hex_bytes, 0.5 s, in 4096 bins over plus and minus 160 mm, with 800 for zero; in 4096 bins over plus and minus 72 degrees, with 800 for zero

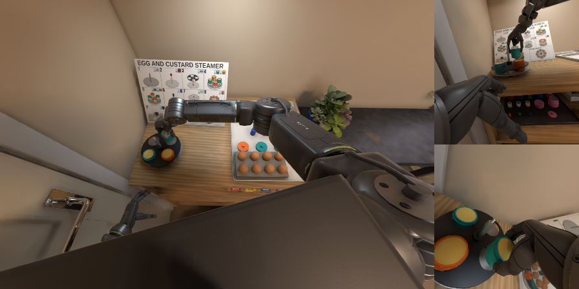R -222 536 365, 0 100 0, -90 0 44, 45, tips 12 10 105, 20 68 106, 6 68 105, -9 35 47, -18 34 43. L -264 624 84, 48 78 41, 33 27 -90, 81, tips 13 10 103, 18 -89 104, 3 -90 105, -11 -90 102, -24 -88 86. Base. Head -15 60. Camera 632, 0 87 50, 100 0 0

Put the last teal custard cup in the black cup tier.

80A8039557F27DA8009EE800800800800800800800800800800800800800800800800800800800800800000800800800800800800800800800800800800800800800800800800800800
